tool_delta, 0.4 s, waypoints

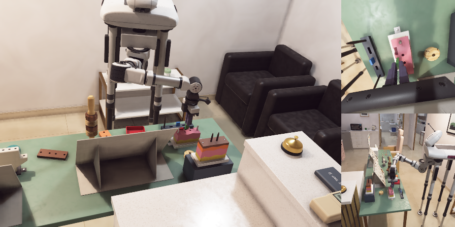R 204 941 1369, 0 100 0, 35 0 -94, 7. Base. Camera 1061, 7 55 83, 99 -12 0

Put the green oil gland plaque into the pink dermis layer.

R500500512500500500493 B500500500
